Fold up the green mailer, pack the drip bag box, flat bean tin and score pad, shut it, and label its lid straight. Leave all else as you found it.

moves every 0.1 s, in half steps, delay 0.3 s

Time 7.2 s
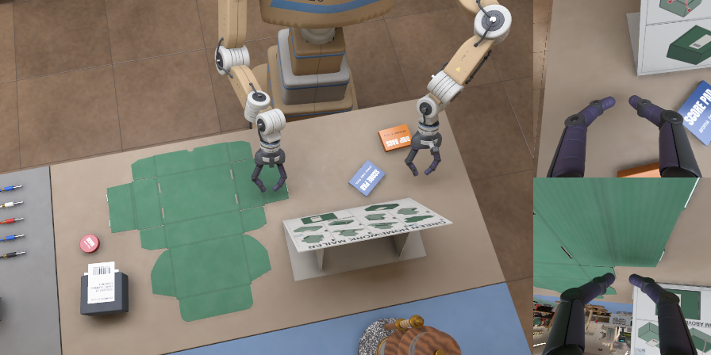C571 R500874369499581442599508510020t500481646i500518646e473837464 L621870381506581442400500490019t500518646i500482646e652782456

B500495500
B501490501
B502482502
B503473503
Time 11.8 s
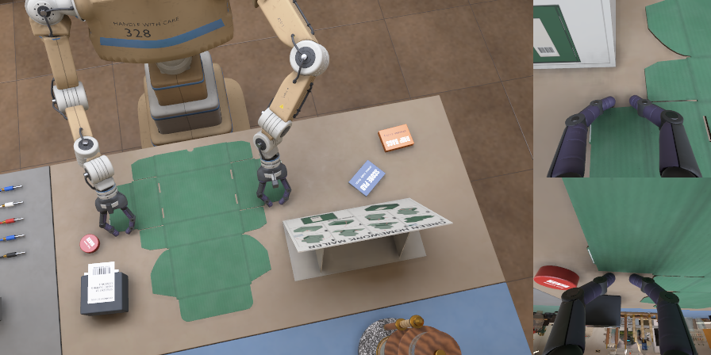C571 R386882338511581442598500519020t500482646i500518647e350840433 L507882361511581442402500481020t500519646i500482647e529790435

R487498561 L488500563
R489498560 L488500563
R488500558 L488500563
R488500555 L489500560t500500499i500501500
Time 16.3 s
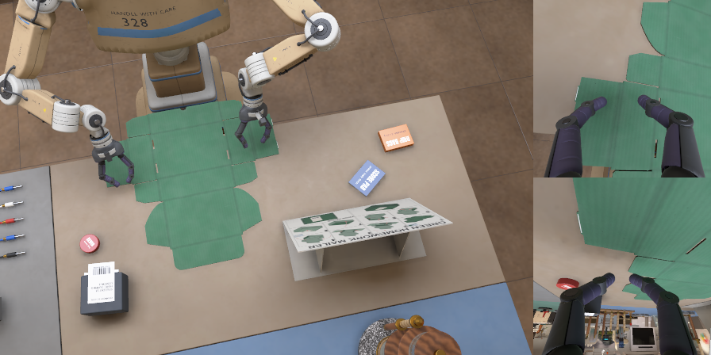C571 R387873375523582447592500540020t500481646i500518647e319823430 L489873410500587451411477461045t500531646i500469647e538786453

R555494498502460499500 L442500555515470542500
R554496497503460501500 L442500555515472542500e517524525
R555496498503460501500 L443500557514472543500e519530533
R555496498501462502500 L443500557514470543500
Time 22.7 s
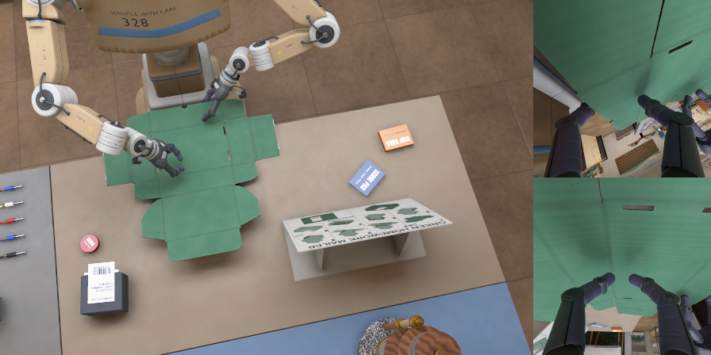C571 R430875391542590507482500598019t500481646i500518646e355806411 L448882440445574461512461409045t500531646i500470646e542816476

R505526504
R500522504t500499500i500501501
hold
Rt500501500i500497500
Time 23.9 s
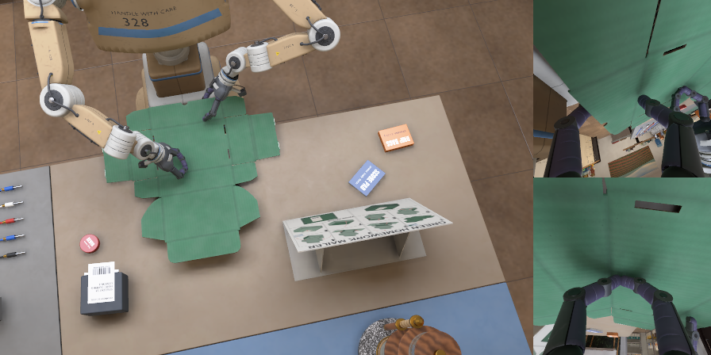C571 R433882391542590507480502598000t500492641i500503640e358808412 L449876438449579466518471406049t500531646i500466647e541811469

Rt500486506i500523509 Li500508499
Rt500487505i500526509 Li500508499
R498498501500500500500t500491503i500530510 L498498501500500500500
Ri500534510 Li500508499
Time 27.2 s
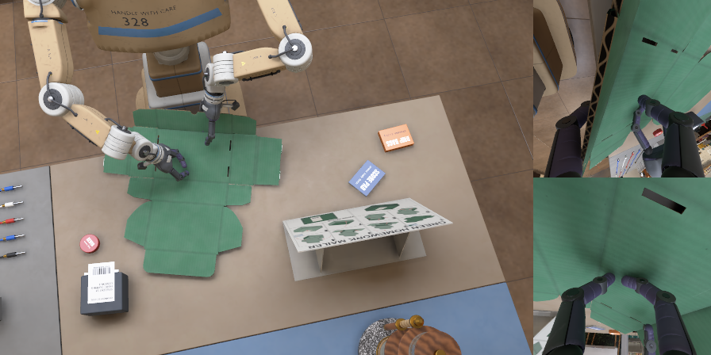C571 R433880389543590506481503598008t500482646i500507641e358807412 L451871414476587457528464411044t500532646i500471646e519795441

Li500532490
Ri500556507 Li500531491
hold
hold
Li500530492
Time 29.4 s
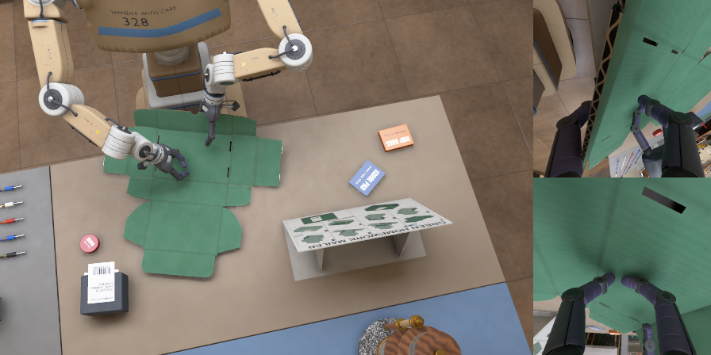C571 R433880389543590506481503598008t500482646i500506641e358807412 L451871413476587457528464411044t500532646i500470646e519795441

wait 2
L492488491497496502500
L492476502499496505500i500525494
L490470522501498509500
L488470544503500510500i500521494
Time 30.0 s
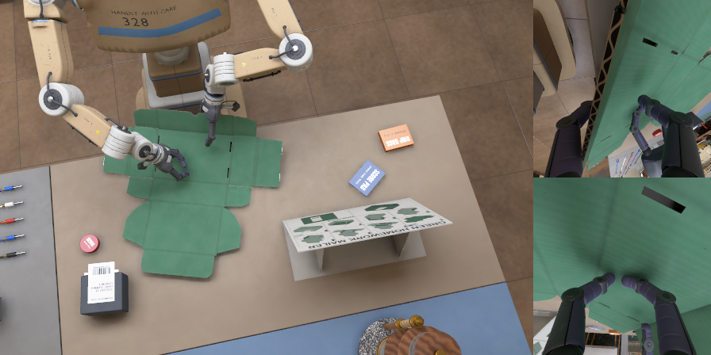C571 R433880389543590506481503598008t500482646i500507641e358807412 L451871413476587457528464411045t500532646i500470647e520795442

L492476553506500510500i500518494e511488503
L494488554506502510500i500514494e517496509
L496500549505506509500i500510495
Ri500544505 L500506539503508510500i500507496
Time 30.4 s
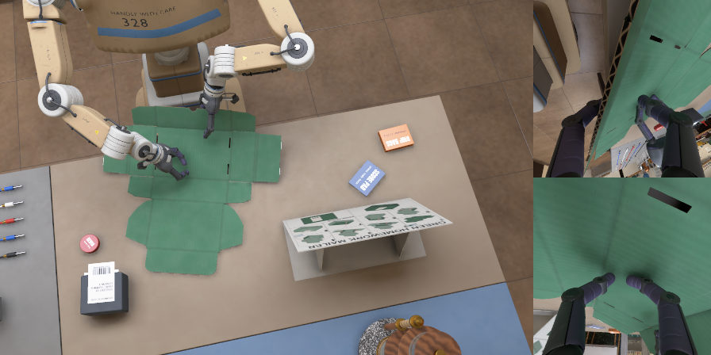C571 R433879389544590507480502598016t500482646i500514642e358807412 L449867420471587459529467410036t500532646i500479647e521794442

Ri500539504 L501504525501508509500i500503497
Ri500533504 L502500511i500502498
Ri500529504 Li500500498
Ri500527504 Li500500499
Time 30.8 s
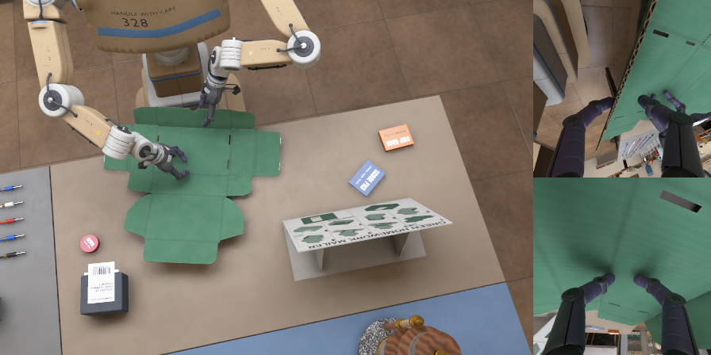C571 R433881390543590507480501598028t500481646i500526646e358807412 L449868430463586463527472408034t500532646i500481645e527797447

Ri500524504 Li500500499
Ri500522504 Li500501499
Ri500520505 Li500501500
Ri500519505 Li500501500
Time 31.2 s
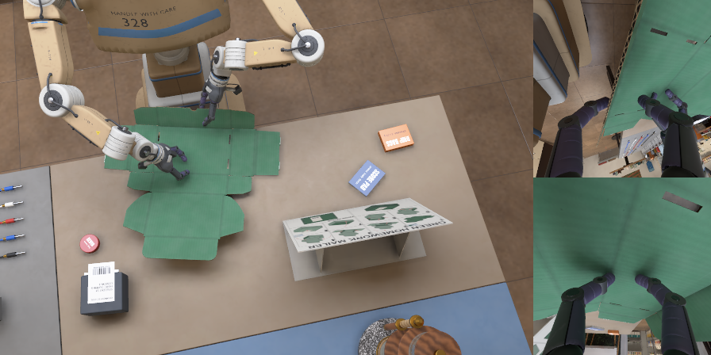C571 R433881390543590508480501598029t500481647i500527647e358807412 L449868430463585463527472408040t500532646i500475645e528798448

Ri500517505
Ri500516504
Ri500515504 L499498503500504500500t500493500i500502500
Ri500514504 L501506509502528503500t500496499i500505499
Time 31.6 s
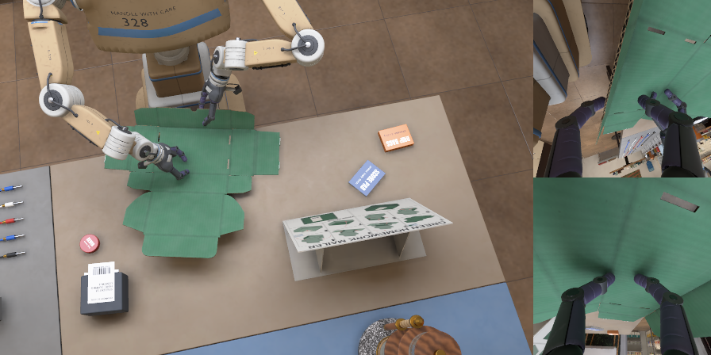C571 R433881390543590508480501598027t500481647i500525648e358808412 L449868430463585463527472408045t500532646i500470646e528798448

Ri500513504 L504516514502552511500t500487496i500519495
Ri500512504 L511518523499548514500t500479492i500535487
Ri500511503 L519518533498530513500t500473488i500544479
Ri500510503 L521512541499514510500t500481491i500534482
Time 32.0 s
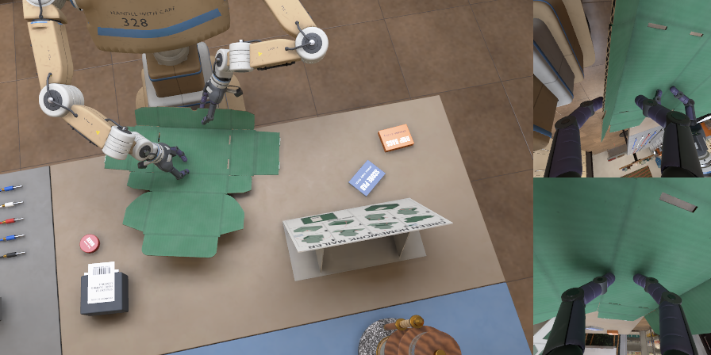C571 R433881391543590508480501598026t500481647i500524648e358808412 L449870431457585470514473405042t500527646i500469647e531799450

Ri500509503 L524502546498510508500t500484494i500527486
Ri500507503 L533468532498506504500t500488496i500517493
Ri500504502 L542428508497506499500t500491498i500510497
Ri500499502 L550426478493514488500t500493498i500505497
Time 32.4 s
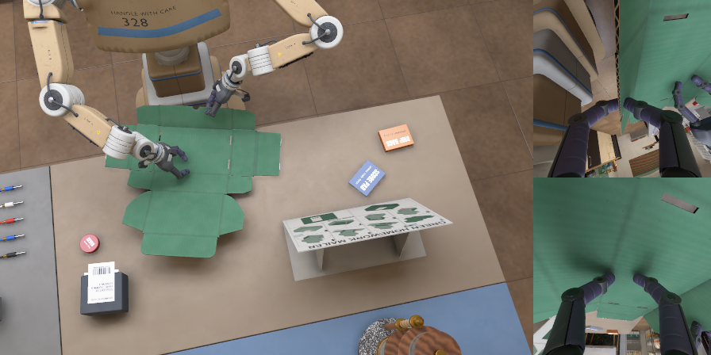C571 R434881391544590509480500598028t500481646i500526649e359808412 L453873439445580478497471404000t500510640i500494640e544803467

Ri500497501 L553452448484526477500t500511505i500487505
Ri500496500 L548480435479536468500t500512505i500486505e492450466
Ri500494500 L542498441479534468500
Ri500492499 L524502465488520479500i500493502
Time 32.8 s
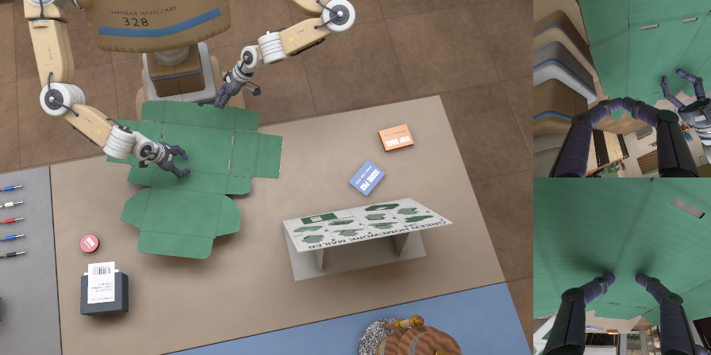C571 R434881392544590509480500598029t500482646i500528649e359808412 L463861434448583478484465408000t500508642i500494642e549791468

Ri500491499 L506500490
Ri500489499
R498498501500500500500i500488498 L498498501500500500500
Ri500486498
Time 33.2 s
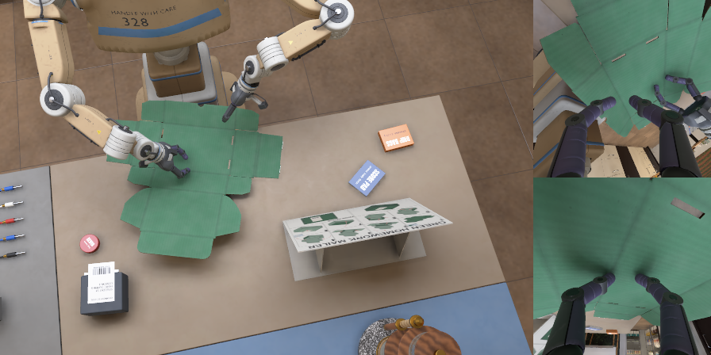C571 R434881392543590509480500598028t500482646i500527649e359808412 L469861426457588477464460416019t500518646i500483646e547787463

Ri500491498
Rt500499500i500500499
Rt500498500i500503500
R498496504i500504500 L500498500499502498500
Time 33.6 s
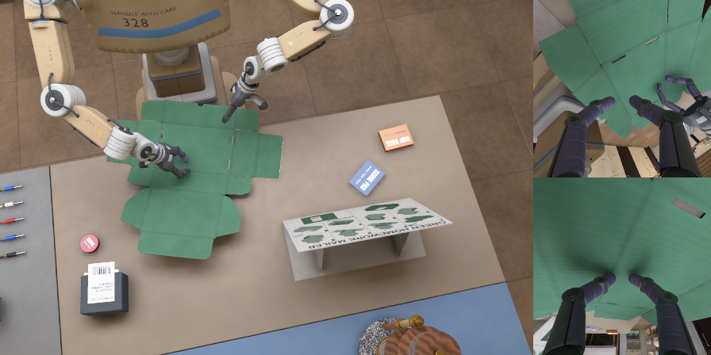C571 R434881391543590510480499598016t500483646i500516647e359807412 L469861426457588478464461416020t500519646i500482646e547787463

R501482502497504499500 L512500477490514487500
R504470500495510499500 L527502452481528476500
R509476499491518501500 L535504440477536469500
R516488500487524501500t500501500 L535506440475536468500
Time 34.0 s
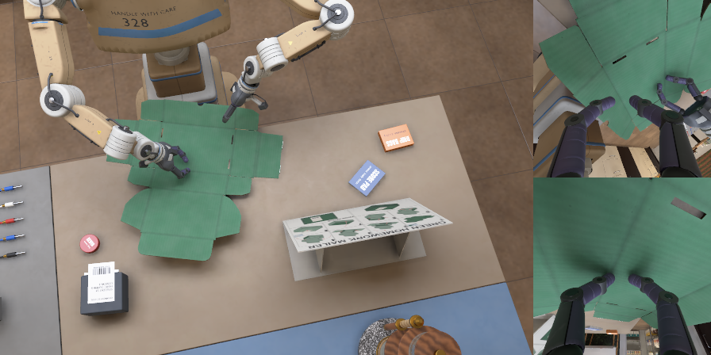C571 R434881392543590509480500598019t500481646i500517647e359808412 L470861425458588477461460417020t500519646i500482646e547787463

R519494501485526502500 L537506441475538468500
R520496498484528500500 L538504438474538467500
R520498498484530500500 L538504438474536467500
R519500501484528500500 L538506438474536467500
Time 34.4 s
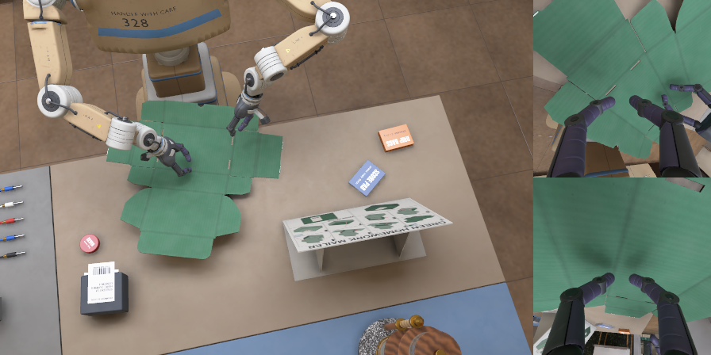C571 R437877391543590496494507600020t500481646i500518647e357809412 L478863412471591471433459438020t500519646i500482646e543784459

R516504500487524501500 L536506439475536468500
R513512499491518501500 L536506439475538468500e492496491
R504518500495510499500 L536506439475538468500
R500520500497504499500 L539506440474536467500
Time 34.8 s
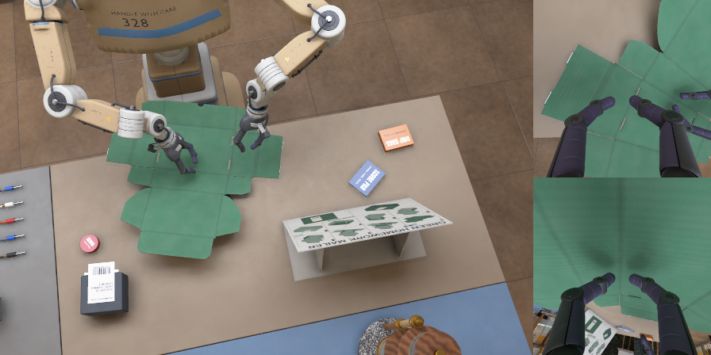C571 R441877389540589477515519597020t500482646i500518647e359812414 L487865398483590461411469466020t500519646i500482646e541783455

R497512502 L535516445475534468500
L533528449478532474500
L521550465484522481500
Ri500502501 L508568486491510492500
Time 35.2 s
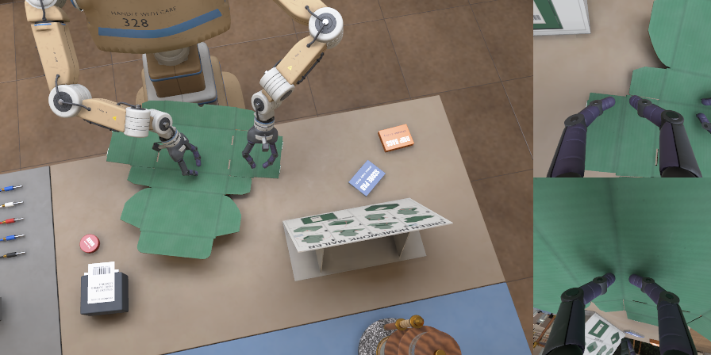C571 R443881389538588472521522595018t500482646i500517646e361815416 L495867385492585448401488497020t500519646i500482646e539783454

Ri500503501 L501560497
Ri500503502 L498538504
L497520511
Ri500504502 L499504519
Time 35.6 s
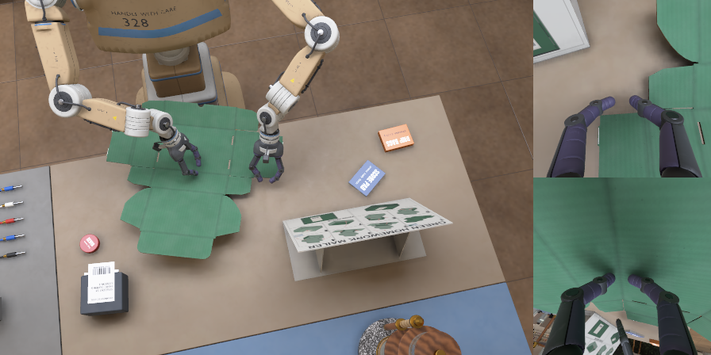C571 R443881389538588472521522595018t500482646i500516646e361815416 L500879378494581442401500511020t500519646i500482646e537790453

L500498523
Ri500505502 L500498523
L501498525500496500500
L501498525500492500500
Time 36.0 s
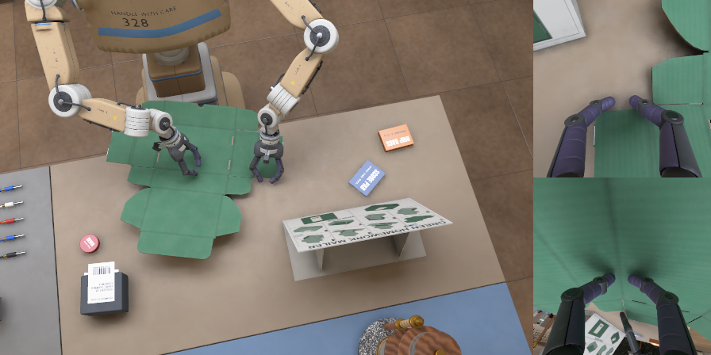C571 R443881389538588472521522595018t500482646i500516646e361815416 L500882380494581441401500511020t500519646i500482646e537794454

Ri500506502 L502498527502488499500
L501498530502488499500
L500500528500488500500
L499500526500488500500
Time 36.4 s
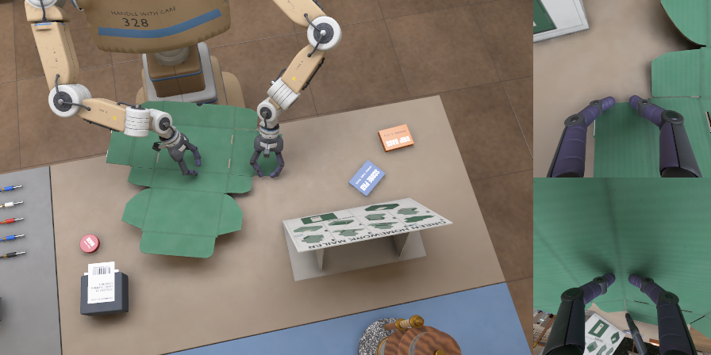C571 R443881389538588472521522595019t500482646i500517646e361815416 L500882385496581441400499506020t500519646i500482646e540794457

L498500529502488499500
L498498529501488497500
Ri500505502 L497498527501488497500
L497498527500486500500
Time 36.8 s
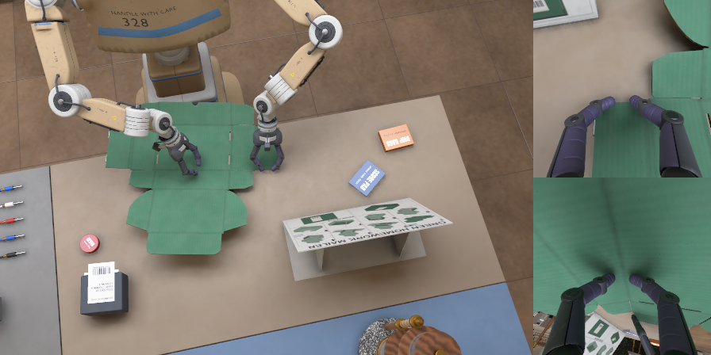C571 R443881389538588472521521595019t500482646i500518646e361815416 L501882391502581441400499496020t500519646i500482646e541795458

L496500528500486500500
L496498525502488499500
L497498518502492499500
L496498514500494500500
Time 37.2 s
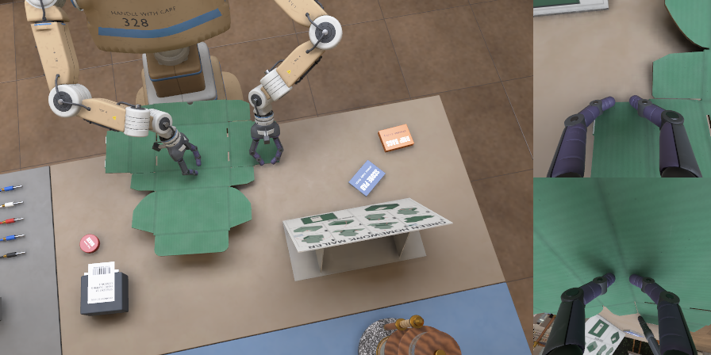C571 R443881389538588472521522595020t500482646i500518646e361815416 L501882396508581441401500487020t500519646i500482646e541796459

hold
Li500500501
Rt500499500
hold
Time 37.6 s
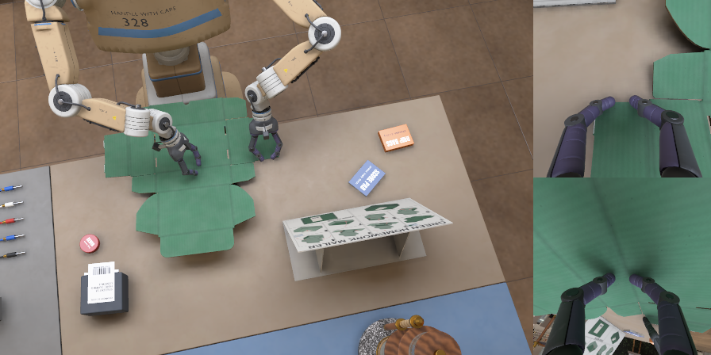C571 R443881389538588472521522595020t500482646i500518647e361815416 L501882399511581442402500481020t500519646i500482646e540797459

L498498504t500505500i500494500
L498498508500498500500t500512500i500484500
L496498514500494500500i500482500
L495498519500492500500t500508500i500483500
Ri500504502 L495498519500492500500i500488499
L495498515500494500500
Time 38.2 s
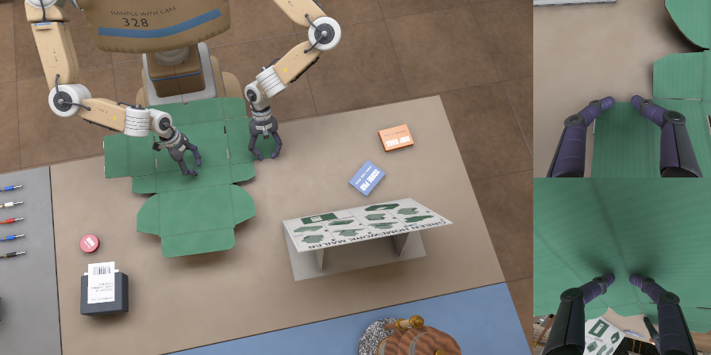C571 R443881389538588472521522595020t500481646i500518646e361815416 L501882400511581442402500481028t500523646i500479647e540797459

L494494510501496502500t500499500i500496500
L489464509504492507500t500492498i500514498
L480430509507488512500t500481495i500532493e486464471
Rt500501500 L466436517514478520500t500473489i500545483e477460460
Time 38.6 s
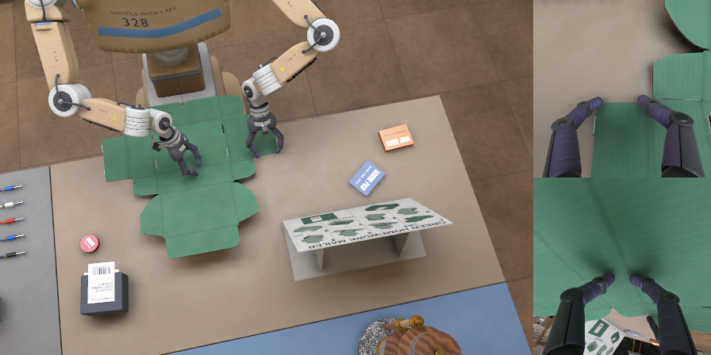C571 R443881389539588472521521595020t500481646i500518647e361815416 L500882403514581443403500476052t500531646i500463646e539798458

R497502502 L453462527520468530500t500508502i500496502e472458461
R491490505503494501500 L447480533524462537500i500482506e477458469
R482476508505488501500 L444484535525462539500e488462479
R473476513510480501500i500501500 L442486539523462540500e493482492
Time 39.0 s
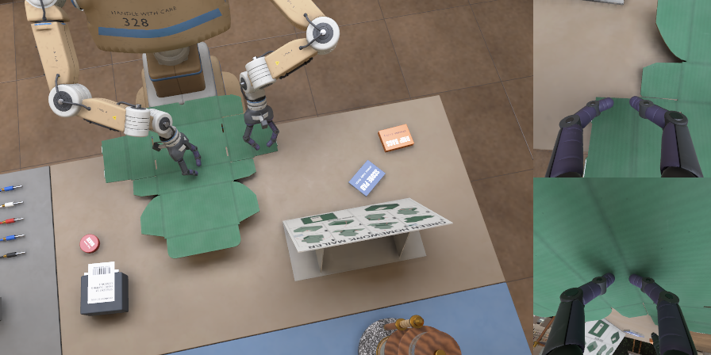C571 R443881389538588472521522595020t500481646i500518647e361815416 L496873406511585448406492467010t500514641i500487641e537793454

R465488516514472501500i500498499 L442486539523464540500e502498503
R462496518517468502500i500497498 L442488539523464540500e509504508
R462496518519468501500t500499500i500497499 L442488539524464541500
R460498519519468501500 L442488539524464541500
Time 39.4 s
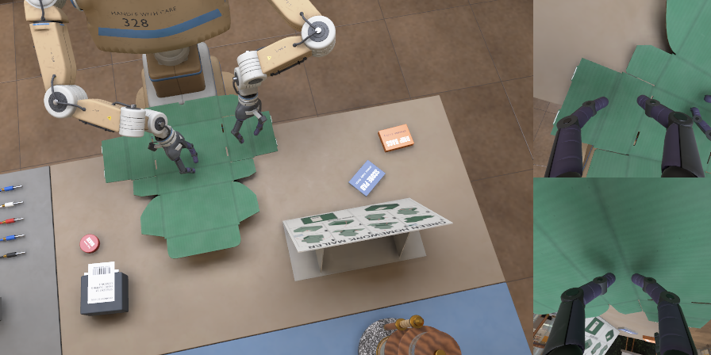C571 R440878391540589478513518598023t500482646i500522648e358813415 L484870414497593464424475441043t500531646i500471646e534786450

R463498519516470500500 L443488540524464541500
R478498513512482500500 L440490544521464541500
R491496505 L436494553520464539500
R497496502500498500500 L431500564522468538500
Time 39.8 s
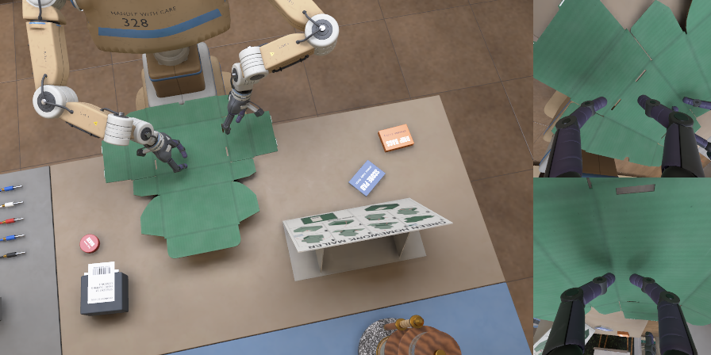C571 R432878395542591500490505599020t500481646i500518647e352810413 L472868422477595477452469418045t500531646i500470647e537788452

L427504573518470536500
L429512576514470531500
R499498503 L437520571506472526500
L463536552488476516500
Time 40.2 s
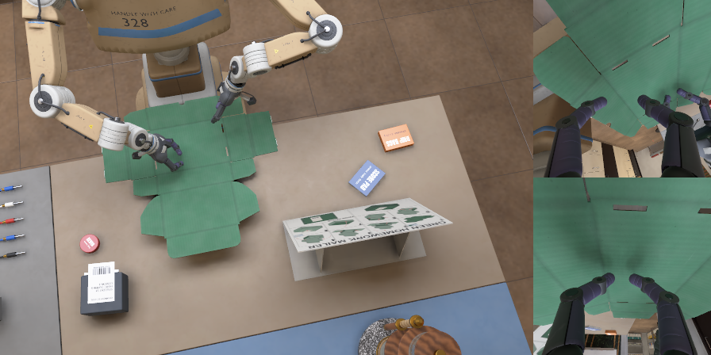C571 R429878396542591507481501598020t500481646i500518647e351809412 L457867434456588483484474405045t500531646i500470647e540796457

L490552531473480504500
L509542516477486497500
L514522508488492495500
hold
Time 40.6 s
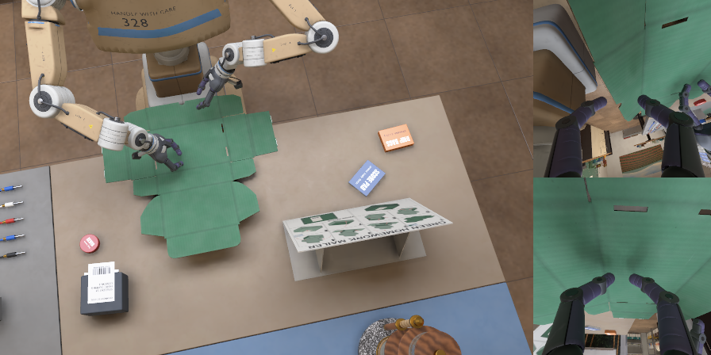C571 R429878396542591507481501598020t500481646i500518647e351809412 L444872447444579475509476403045t500531646i500470647e540812468

L499500498
hold
hold
hold
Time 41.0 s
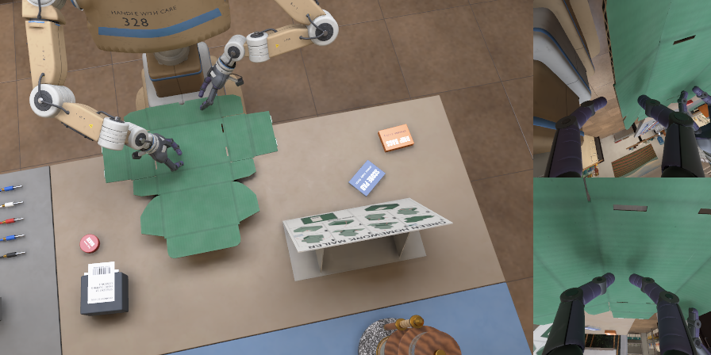C571 R429878396542591507481501598020t500481646i500518647e351809412 L446878449447577464514466407045t500531646i500470647e541820481

R495496503
hold
hold
R499498503
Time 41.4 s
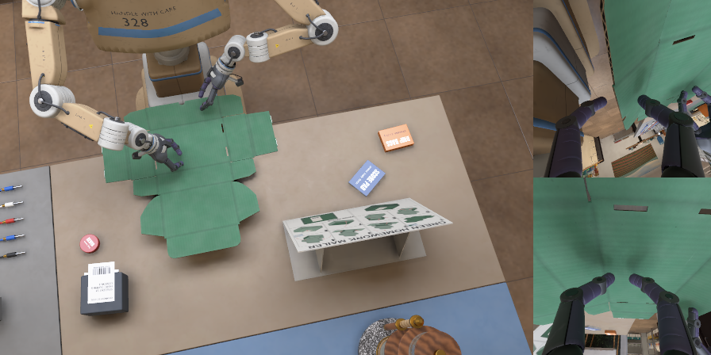C571 R429878396542591507481501598020t500481646i500518647e351809412 L446878449447577464515466407045t500531646i500470647e541821482

hold
R499500503 L498498501
R502508503 L500498496
R506518503 L500500488
R508522502 L501500486
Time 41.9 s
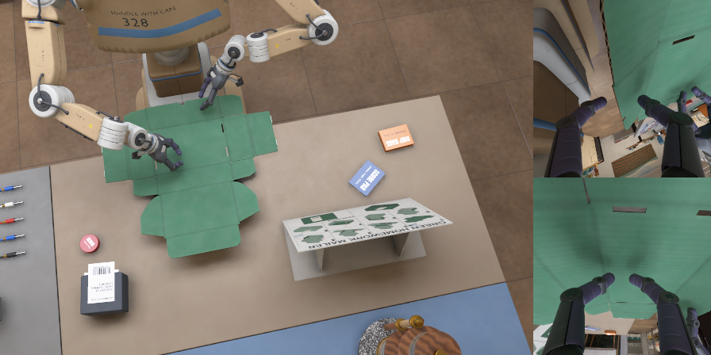C571 R429878396542591507481501598020t500481646i500518647e351809412 L446878449447577464515466407045t500531646i500470647e541821482

R508520502502500499500 L502500487
R507520505 L502500487
R506524506 L501500486
L503500485
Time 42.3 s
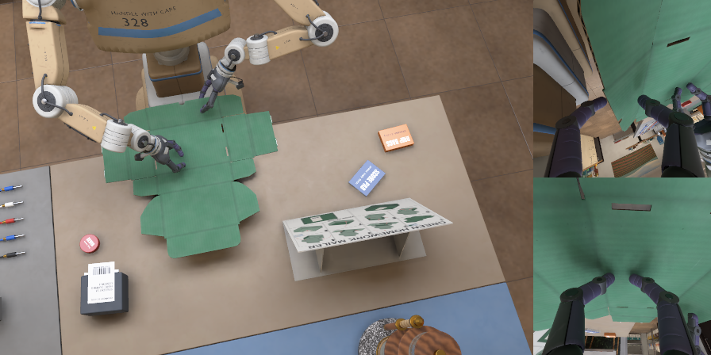C571 R430882397542590508481500598019t500482646i500517646e353810413 L447878446447577463514466407045t500531646i500470647e541820480

R503524505t500499502 L503496485503500498500
Ri500501502 L501486486510494497500
L500476488514488496500
R502524508501498502500 L499472487512488493500
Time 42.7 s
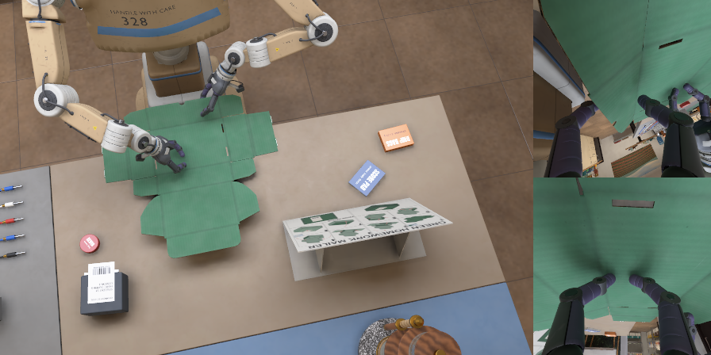C571 R431882396543590508481501598019t500482645i500518645e354810413 L447879443448577464515466407045t500531646i500470647e541819478

Rt500496503 L498470485507488492500
Ri500499503 L496470481504488491500
Rt500495503 L496472477503488489500
L496472470503488489500i500503500
